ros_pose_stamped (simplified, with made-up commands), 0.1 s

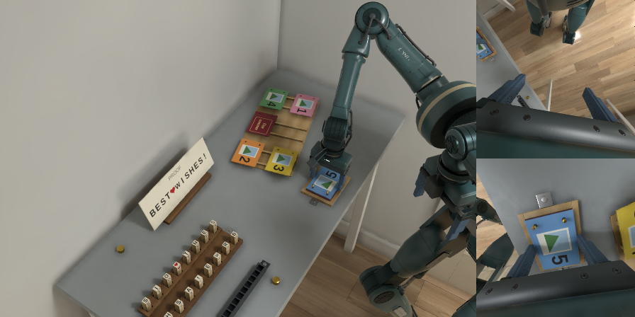R 314 -326 28, 0 0 -100, 61 -79 0, 79. L 284 53 320, 0 0 -100, 0 100 0, 110. Base. Camera 880 534 1155, -22 -66 -72, -95 32 0
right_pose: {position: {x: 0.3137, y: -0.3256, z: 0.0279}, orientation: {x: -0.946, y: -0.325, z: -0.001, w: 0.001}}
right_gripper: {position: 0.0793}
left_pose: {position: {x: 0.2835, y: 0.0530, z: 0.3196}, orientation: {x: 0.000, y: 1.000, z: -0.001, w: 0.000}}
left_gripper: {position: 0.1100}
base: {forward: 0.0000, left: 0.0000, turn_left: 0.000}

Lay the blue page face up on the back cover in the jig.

right_pose: {position: {x: 0.3137, y: -0.3256, z: 0.0239}, orientation: {x: -0.946, y: -0.324, z: -0.002, w: 0.002}}
right_gripper: {position: 0.0750}
